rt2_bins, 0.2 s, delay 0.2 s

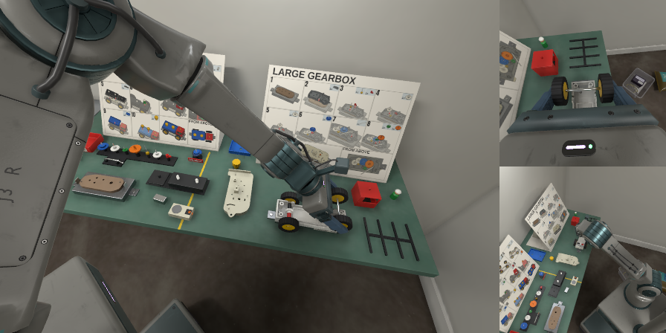R 637 -116 81, 41 -62 -67, -84 -55 0, 93. Camera 266 -129 550, 51 42 -75, 67 -74 5

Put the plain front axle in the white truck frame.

0 129 129 118 127 126 128 62
